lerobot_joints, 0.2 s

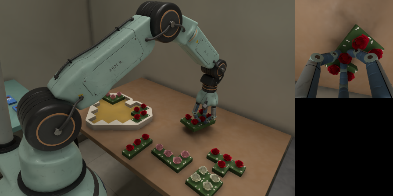R joints 12 47 76 2 51 -93, 580 -122 888, -1 0 -100, 16 99 0, 15, tips 0 -14 146, 14 8 146, -14 7 146. Torso joints 289. Base. Camera -179 -437 1421, 67 57 -48, 66 -75 3
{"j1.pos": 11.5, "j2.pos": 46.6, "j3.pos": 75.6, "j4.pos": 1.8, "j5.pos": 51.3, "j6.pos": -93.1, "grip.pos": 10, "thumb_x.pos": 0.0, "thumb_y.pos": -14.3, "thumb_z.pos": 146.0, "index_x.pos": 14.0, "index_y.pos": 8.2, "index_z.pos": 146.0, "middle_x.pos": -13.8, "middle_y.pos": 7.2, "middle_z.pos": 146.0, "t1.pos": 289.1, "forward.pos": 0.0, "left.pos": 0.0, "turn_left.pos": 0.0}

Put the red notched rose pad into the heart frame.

{"j1.pos": 8.4, "j2.pos": 41.6, "j3.pos": 80.3, "j4.pos": 1.4, "j5.pos": 51.6, "j6.pos": -82.7, "grip.pos": 0, "thumb_x.pos": 0.0, "thumb_y.pos": -4.7, "thumb_z.pos": 141.6, "index_x.pos": 1.9, "index_y.pos": 1.5, "index_z.pos": 139.6, "middle_x.pos": -0.5, "middle_y.pos": 0.4, "middle_z.pos": 139.3, "t1.pos": 289.1, "forward.pos": -0.1, "left.pos": 0.0, "turn_left.pos": 0.0}
